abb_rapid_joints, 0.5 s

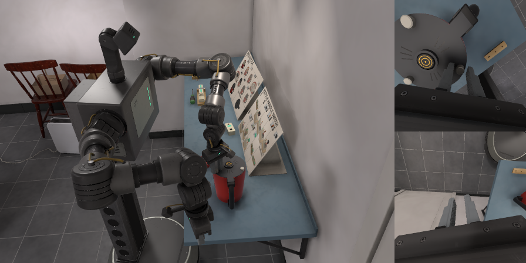R joints 134 61 -133 107 -81 18 100, 449 -485 342, 0 0 -100, -48 87 0, 19. L joints 99 -7 -111 98 -67 6 -30, 431 -36 195, 0 0 -100, -70 -71 0, 26. Torso joints 836. Base. Camera 623 -1080 1219, -19 77 -61, 98 19 -7
T_ROB_R: MoveAbsJ [134.1,60.7,-133.4,106.5,-81.4,18.3,100.3], vmax, fine, tool0;
T_ROB_R: g_MoveTo 18.9;
T_ROB_L: MoveAbsJ [99.2,-7.5,-111.1,97.9,-66.9,6.0,-29.8], vmax, fine, tool0;
T_ROB_L: g_MoveTo 25.9;
Set_torso [835.7];
Set_base [0.0,0.0,0.0];

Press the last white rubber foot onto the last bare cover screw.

T_ROB_R: MoveAbsJ [134.1,60.7,-133.4,106.4,-81.4,18.3,100.2], vmax, fine, tool0;
T_ROB_L: MoveAbsJ [108.4,-5.8,-105.0,101.0,-70.2,14.8,-27.7], vmax, fine, tool0;
T_ROB_L: g_MoveTo 59.9;
